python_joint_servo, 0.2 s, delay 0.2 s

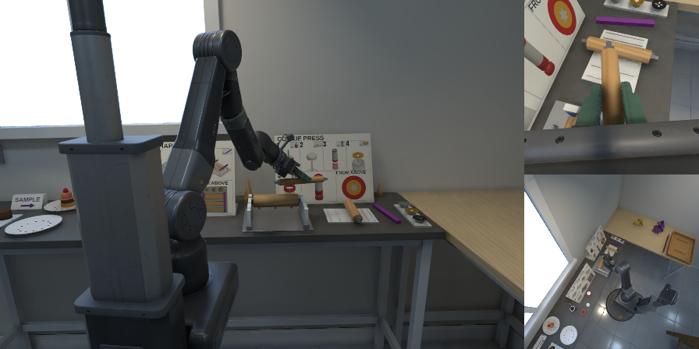R joints 22 36 108 -99 35 -51, 536 -316 166, 30 -73 -61, -91 -42 6, 23. Torso joints 480. Base. Camera -648 -303 496, 96 12 -26, 12 -99 -2
arm.servo_j([0.379, 0.631, 1.885, -1.723, 0.615, -0.890])
arm.gripper.move(0.023)
torso.move(0.480)
base.move(0.000, 0.000, 0.000)

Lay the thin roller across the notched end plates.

arm.servo_j([0.207, 0.651, 2.039, -1.579, 0.808, -0.614])
arm.gripper.move(0.000)
